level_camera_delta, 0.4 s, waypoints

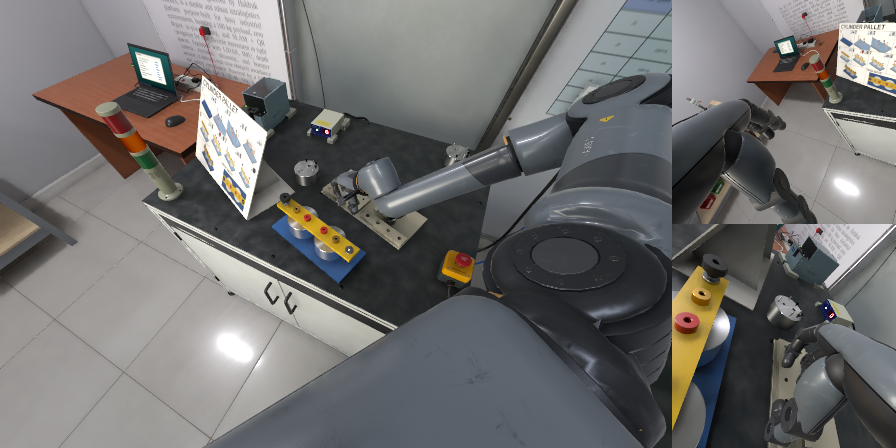R 30 575 491, -1 100 2, -43 -2 90, 24, tips 17 19 108, 26 74 109, 6 44 75, -13 40 66. L -525 122 74, 0 100 0, 47 0 -88, 96, tips 17 13 122, 29 -106 123, 6 -107 125, -18 -107 121. Base. Head -28 54. Camera 674, 0 81 58, 100 0 0

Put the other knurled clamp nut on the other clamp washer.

R640547496500496501501t500500500i500500500m500500500r500500500 L500500500500500500500 B500500500
